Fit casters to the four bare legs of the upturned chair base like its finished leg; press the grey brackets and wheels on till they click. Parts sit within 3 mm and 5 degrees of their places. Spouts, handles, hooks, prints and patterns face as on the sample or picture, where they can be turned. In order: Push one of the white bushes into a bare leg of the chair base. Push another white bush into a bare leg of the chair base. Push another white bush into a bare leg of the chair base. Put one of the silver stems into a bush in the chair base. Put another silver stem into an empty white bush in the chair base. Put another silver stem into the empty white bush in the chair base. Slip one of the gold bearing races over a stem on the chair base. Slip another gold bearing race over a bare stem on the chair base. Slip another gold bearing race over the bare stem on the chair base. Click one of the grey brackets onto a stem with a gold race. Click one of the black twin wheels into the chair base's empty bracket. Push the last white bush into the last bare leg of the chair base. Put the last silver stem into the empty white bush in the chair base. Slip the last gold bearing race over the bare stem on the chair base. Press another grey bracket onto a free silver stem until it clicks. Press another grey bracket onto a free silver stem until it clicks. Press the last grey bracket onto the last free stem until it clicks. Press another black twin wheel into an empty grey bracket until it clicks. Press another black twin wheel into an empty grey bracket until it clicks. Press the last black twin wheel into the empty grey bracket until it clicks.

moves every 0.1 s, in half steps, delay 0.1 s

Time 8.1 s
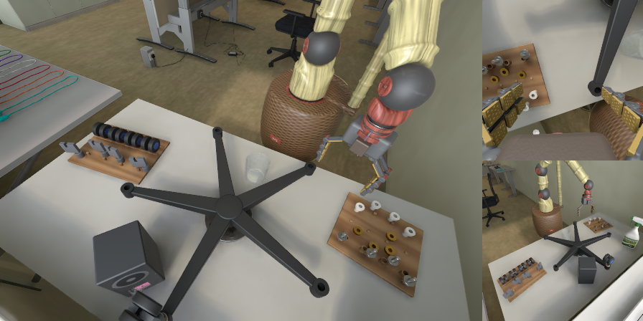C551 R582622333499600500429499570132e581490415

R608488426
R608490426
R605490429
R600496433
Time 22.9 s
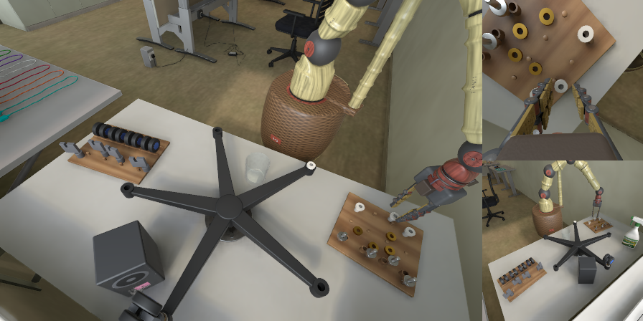C551 R636653324500600500482500598037e606510393

hold
hold
hold
R501504504
R501514504
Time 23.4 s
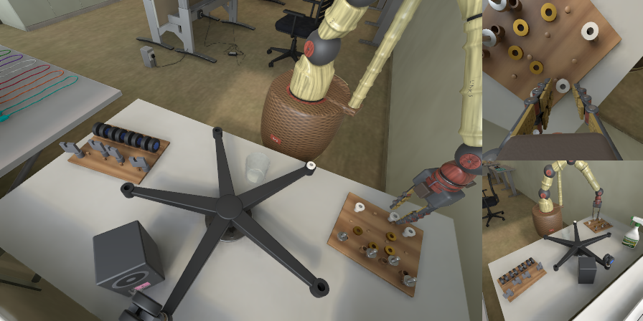C551 R636654324500600500482500598037e607510393

R499518504
R499516503
hold
hold
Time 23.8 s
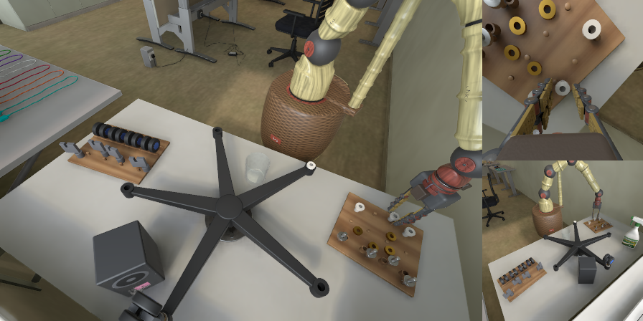C551 R636658324500600500482500598037e607512391

R501496502
R501498504500500500463
hold
R501496502
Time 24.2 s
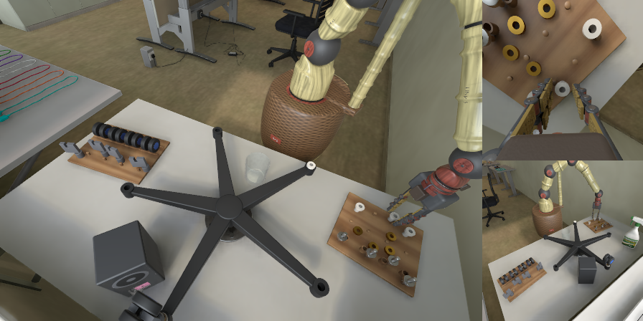C551 R636658324500600500482500598036e607512391

hold
hold
hold
hold
